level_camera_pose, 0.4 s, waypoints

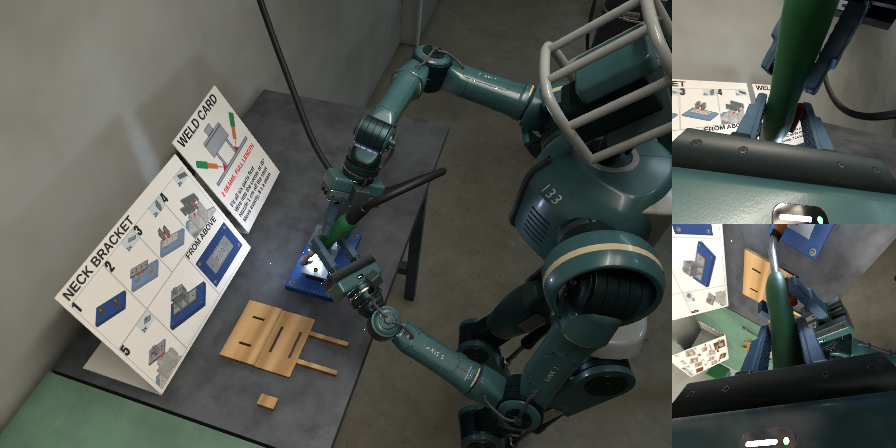R -19 873 819, -35 88 -31, 88 42 21, 34. L -40 913 833, -54 -41 74, 73 20 65, 43. Base. Camera 1117, -2 72 69, 100 2 0
R495718455465588469588542521034 L490728458446459574573520565043 B500500500

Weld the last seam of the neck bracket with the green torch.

R496718454466589469589541520024 L491728458446459574573520565038
